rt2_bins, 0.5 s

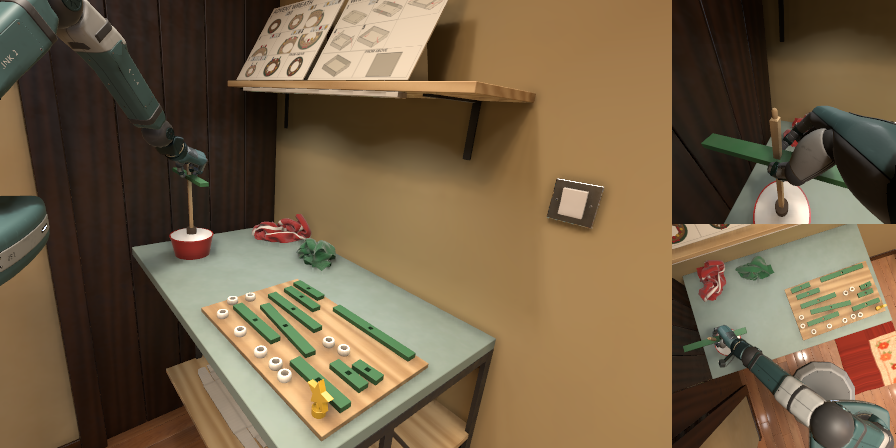R 395 598 279, -18 65 -74, 96 28 2, 11, tips 15 29 124, 15 66 125, 7 44 65. Base. Camera 413 -659 520, 35 88 -30, 93 -35 8

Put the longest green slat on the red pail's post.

0 128 128 40 128 128 128 255 129 129 128 129 126 127 128 128 128 128 128 128
